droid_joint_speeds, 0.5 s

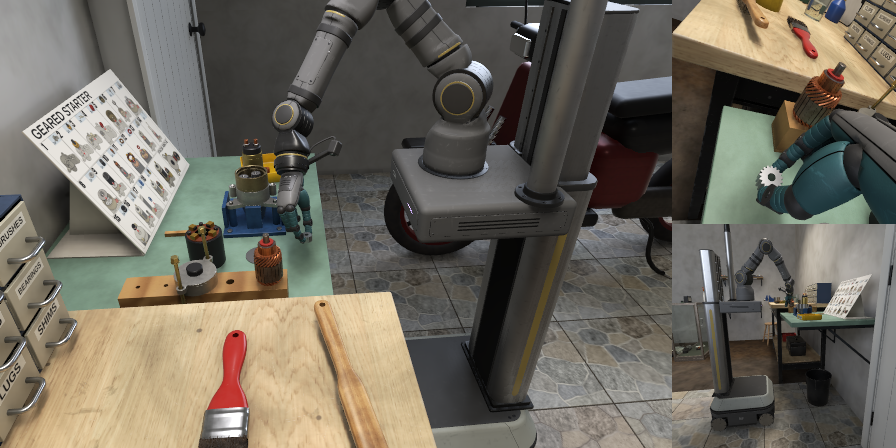R joints 31 36 42 120 38 28 -83, 392 177 895, -29 17 -94, 50 86 0, 6, tips 13 25 105, 14 52 106, 6 37 54. Torso joints 578. Base. Camera 406 919 1379, -8 -84 -53, -100 10 0

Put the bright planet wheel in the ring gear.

[0.28, -0.39, -0.04, -0.08, 0.10, 0.34, 0.21, 1.00, 0.000, 0.000, 0.000, 0.000, 0.000, 0.000, 0.000, 0.000, 0.000, 0.000, 0.000, 0.000, 0.000]
